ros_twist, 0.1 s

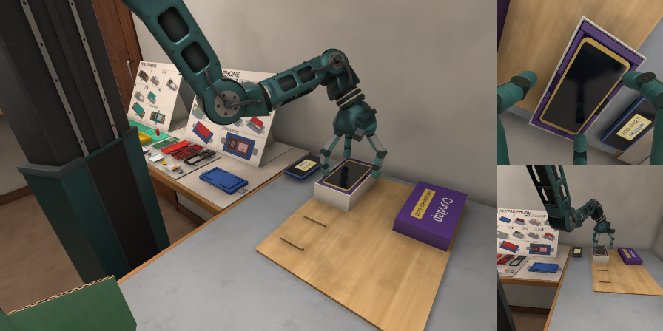R 460 223 931, 0 0 -100, -90 44 0, 112, tips 0 -65 153, 55 32 153, -56 32 153. Base. Camera 419 -413 1276, -30 82 -48, 95 30 -7

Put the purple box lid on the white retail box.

twist: {linear: {x: 0.164, y: -0.095, z: 0.005}, angular: {x: -0.01, y: 0.00, z: 0.08}}
gripper: {position: 0.138}
thumb: {thumb_x: 0.000, thumb_y: -0.013, thumb_z: 0.001}
index: {index_x: 0.000, index_y: 0.000, index_z: 0.000}
middle: {middle_x: 0.000, middle_y: 0.000, middle_z: 0.000}
cmd_vel: {linear: {x: 0.000, y: 0.000}, angular: {z: 0.00}}
